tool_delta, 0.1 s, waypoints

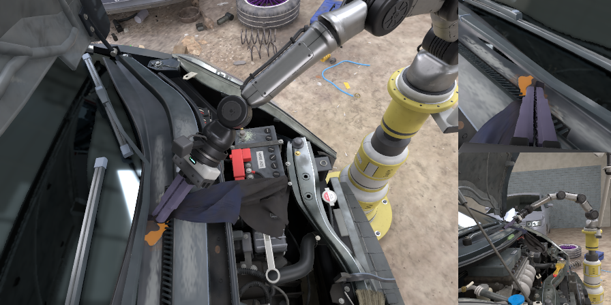R -184 483 199, -65 52 -55, -66 -3 75, 2. Camera 1458, -9 82 56, 99 11 0

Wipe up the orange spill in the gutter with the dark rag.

R491510496500499500498
